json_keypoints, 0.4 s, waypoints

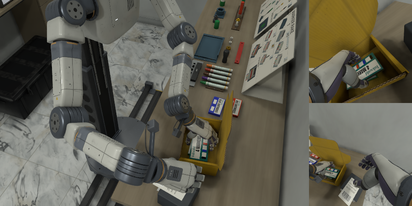R 584 -385 259, -13 52 -84, 97 24 0, 50, tips 15 15 124, 21 79 125, 4 79 125, -12 80 122, -27 82 109. L 552 -143 41, 0 0 -100, -95 -31 0, 76, tips 14 -4 124, 21 -96 126, 4 -95 125, -12 -95 122, -28 -93 108. Base. Camera 720 -780 986, -34 58 -74, 86 51 0
{"right": {"points": [599.8, -447.6, 360.2, 550.6, -393.6, 258.8, 618.2, -377.0, 258.8], "thumb": [15.0, 14.7, 124.3], "index": [21.0, 79.3, 125.3], "middle": [4.1, 79.2, 125.3], "ring": [-12.4, 80.2, 121.7], "little": [-27.5, 82.1, 109.3]}, "left": {"points": [551.6, -143.5, 160.7, 505.9, -157.8, 40.6, 597.8, -128.3, 40.9], "thumb": [13.6, -4.1, 124.4], "index": [20.7, -95.8, 125.9], "middle": [4.3, -95.4, 125.3], "ring": [-12.4, -95.0, 121.5], "little": [-28.1, -93.0, 107.9]}, "base": [0.0, 0.0, 0.000]}

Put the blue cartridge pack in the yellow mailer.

{"right": {"points": [674.2, -431.6, 361.3, 621.7, -381.6, 259.4, 688.6, -360.6, 259.4], "thumb": [15.2, 14.1, 124.4], "index": [20.9, 79.6, 125.3], "middle": [4.1, 79.4, 125.4], "ring": [-12.4, 80.0, 121.7], "little": [-27.7, 81.9, 109.0]}, "left": {"points": [542.3, -130.3, 235.6, 488.6, -143.9, 115.3, 597.5, -116.3, 116.0], "thumb": [14.6, 6.9, 124.4], "index": [20.7, -100.7, 125.9], "middle": [4.3, -100.4, 125.3], "ring": [-12.4, -101.0, 121.4], "little": [-28.1, -100.6, 104.7]}, "base": [0.0, -0.2, 0.000]}
